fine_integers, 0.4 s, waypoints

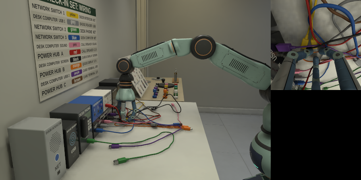R 626 49 17, 0 14 -99, -87 49 8, 19, tips 0 -17 147, 15 9 147, -16 9 147. Base. Camera 394 1000 381, 18 -96 -22, -98 -19 -1
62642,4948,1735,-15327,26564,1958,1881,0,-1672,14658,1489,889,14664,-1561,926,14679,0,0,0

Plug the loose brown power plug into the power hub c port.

62667,4790,1647,-15307,26609,1967,0,0,-686,14253,360,182,14126,-376,180,14116,2,11,0
